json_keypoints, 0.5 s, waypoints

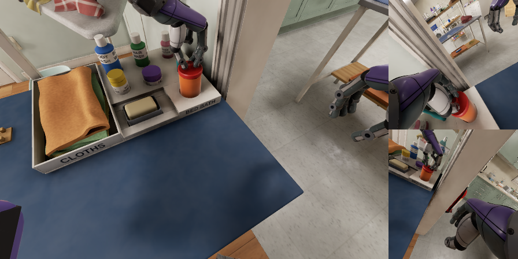R 405 -228 122, 0 0 -100, 94 35 0, 34, tips 15 22 124, 21 71 126, 4 71 125, -12 72 122. L 544 68 116, -1 -1 -100, -66 75 -1, 9, tips 15 -33 124, 24 -58 125, 6 -57 125, -10 -43 55. Base. Head 8 56. Camera 197 10 356, 55 8 -83, 14 -99 0
{"right": {"points": [404.6, -228.5, 242.2, 379.6, -237.7, 122.1, 430.0, -218.8, 122.2], "thumb": [14.9, 22.3, 124.4], "index": [20.9, 70.9, 125.6], "middle": [3.9, 71.4, 125.5], "ring": [-12.2, 71.7, 121.7]}, "left": {"points": [545.0, 69.9, 235.6, 534.7, 79.3, 115.6, 554.0, 57.3, 115.7], "thumb": [15.0, -33.1, 123.7], "index": [23.8, -58.0, 125.1], "middle": [6.1, -56.6, 124.9], "ring": [-10.0, -43.2, 55.2]}, "base": [0.0, 0.0, 0.000], "head": [0.138, 0.978]}

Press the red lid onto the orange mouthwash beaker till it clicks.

{"right": {"points": [404.8, -228.5, 242.1, 379.8, -237.6, 122.0, 430.2, -218.8, 122.1], "thumb": [14.8, 21.6, 124.5], "index": [20.9, 70.8, 125.7], "middle": [3.9, 71.6, 125.6], "ring": [-12.4, 71.2, 121.9]}, "left": {"points": [542.9, 67.8, 234.9, 535.5, 73.6, 114.8, 548.7, 58.6, 115.0], "thumb": [14.5, -47.1, 119.2], "index": [22.1, -50.5, 122.8], "middle": [6.0, -51.1, 122.9]}, "head": [0.138, 0.975]}
